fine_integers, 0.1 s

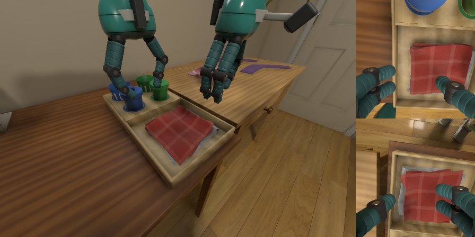R 414 -144 153, 5 4 -100, -66 75 0, 50, tips 0 -34 146, 12 33 147, -12 33 147. L 457 15 152, -3 -3 -100, 52 -85 1, 49, tips 0 34 145, 12 -33 147, -12 -33 147. Base. Head -10 38. Camera 192 -15 260, 77 -14 -62, -17 -98 0
41413,-14396,15312,-10921,28837,270,4997,0,-3404,14573,1152,3294,14672,-1152,3311,14651,45703,1488,15166,30019,8403,-626,4946,0,3361,14515,1151,-3292,14669,-1152,-3298,14677,0,0,0,-1750,6649

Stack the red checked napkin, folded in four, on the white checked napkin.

39875,-14945,17211,-11240,28925,302,5004,0,-3411,14585,1151,3308,14665,-1152,3326,14644,42821,5866,17065,30096,8426,-568,4974,0,3305,14509,1151,-3349,14659,-1152,-3311,14670,-4,6,0,-1744,6649
